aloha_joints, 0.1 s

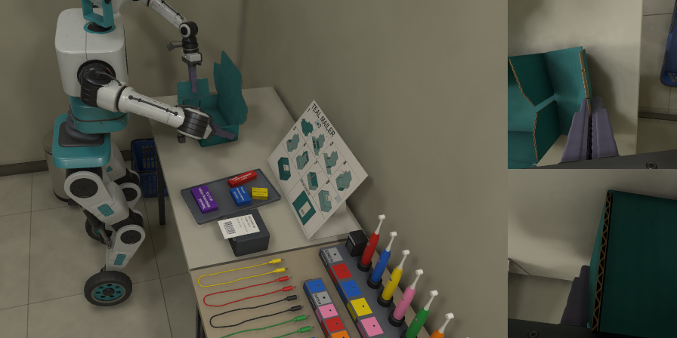R joints 80 27 -123 116 1 -73 114, 523 -69 834, 83 16 -53, -18 98 1, 9. L joints 101 64 -119 112 98 -57 53, 421 244 856, 5 -28 -96, -17 94 -29, 2. Torso joints 357. Base. Camera 139 -1569 1997, 24 72 -65, 97 -24 9
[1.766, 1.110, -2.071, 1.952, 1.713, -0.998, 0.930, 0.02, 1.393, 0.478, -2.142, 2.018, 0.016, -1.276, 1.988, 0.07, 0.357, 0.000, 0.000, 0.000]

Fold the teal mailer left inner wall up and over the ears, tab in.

[1.785, 1.090, -2.068, 1.952, 1.708, -1.033, 0.958, 0.00, 1.346, 0.464, -2.166, 1.985, -0.077, -1.311, 2.028, 0.05, 0.357, 0.000, 0.000, 0.000]
